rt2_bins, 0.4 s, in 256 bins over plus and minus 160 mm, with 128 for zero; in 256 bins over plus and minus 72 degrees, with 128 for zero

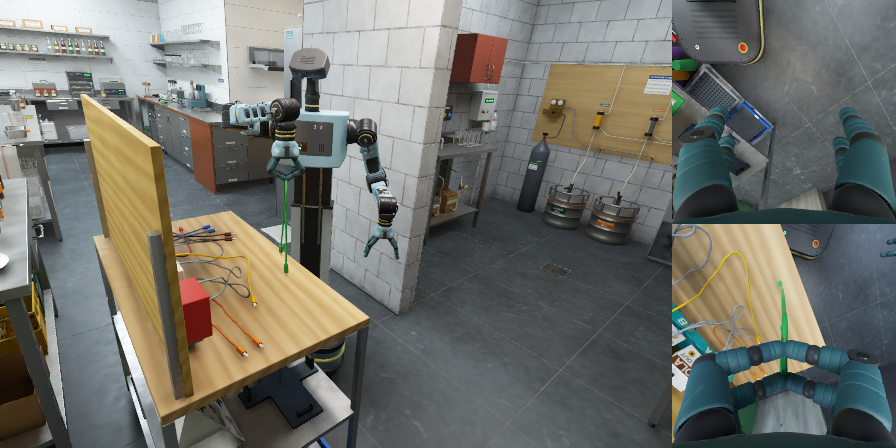R 545 -20 1203, 0 1 -100, -28 96 1, 0, tips 19 -6 108, 19 6 109, -19 7 109, -19 -6 109. L 272 340 834, 0 0 -100, 0 100 0, 112, tips 19 66 131, 19 -66 131, -19 -66 131, -19 66 131. Base. Camera 1660 188 1540, -92 -3 -39, -6 100 5

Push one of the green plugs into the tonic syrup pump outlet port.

0 128 128 128 128 128 128 255 128 128 128 128 128 128 128 128 128 128 128 128 128 128 128 128 128 128 0 128 128 128 128 128 128 128 128 128 128 128 128 128 128 128
